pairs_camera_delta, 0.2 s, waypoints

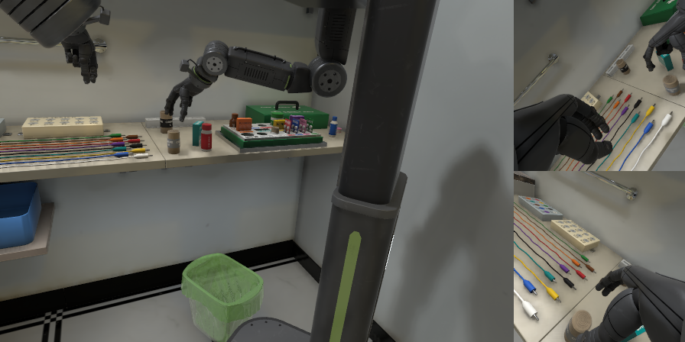R -230 -160 939, -31 93 18, -64 -35 69, 62, tips 13 2 105, 20 77 106, 6 77 105, -8 34 56, -18 33 50. L -390 -215 768, -7 93 35, 22 36 -91, 9, tips 13 -28 104, 20 -50 105, 5 -50 105, -8 -34 55, -18 -33 50. Base. Camera 1107, 7 -93 -35

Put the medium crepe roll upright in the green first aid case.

R: position x=-5 y=+15 z=+2 rotation rx=+1.7 ry=+1.1 rz=-5.5 grip=+1 thumb thumb_x=+0 thumb_y=+0 thumb_z=+0 index index_x=+0 index_y=-1 index_z=+0 ring ring_x=+0 ring_y=+0 ring_z=+0 little little_x=+0 little_y=+0 little_z=+0 | L: position x=+0 y=+0 z=+0 grip=+1 thumb thumb_x=+0 thumb_y=+0 thumb_z=+0 index index_x=+0 index_y=+0 index_z=+0 middle middle_x=-1 middle_y=-1 middle_z=+0 little little_x=+0 little_y=+0 little_z=+0
